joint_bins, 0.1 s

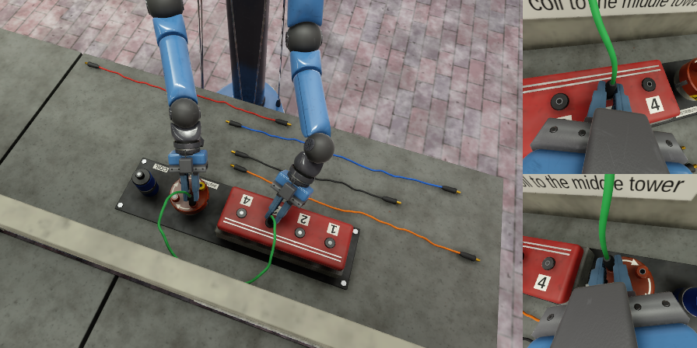R joints -30 32 52 -13 -37 19, 698 107 147, 70 25 -67, 32 -95 -1, 16. L joints 22 22 67 39 -56 -56, 685 337 141, 70 -28 -66, -37 -93 0, 16. Torso joints 788. Base. Camera 956 361 1007, -40 -10 -91, -30 95 3

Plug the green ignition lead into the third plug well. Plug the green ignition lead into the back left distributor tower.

128 133 116 125 133 131 0 128 130 120 128 132 125 0 128 128 128 128
